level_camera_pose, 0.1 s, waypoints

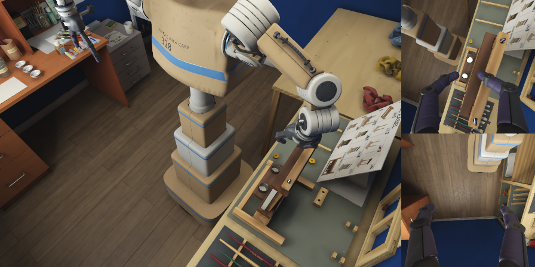R -454 558 841, 0 100 0, 73 0 -68, 126, tips 0 -74 146, 0 74 147. L 237 680 480, 2 92 39, 95 10 -30, 35, tips 0 26 146, 0 -25 146. Base. Camera 1100, -5 79 62, 100 6 0
R387640460500600500573500432126t500500500i500500500 L559670370502592539595510470035t500500500i500500500 B500500500

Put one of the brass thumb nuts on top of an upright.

L563678390491589545600509502035
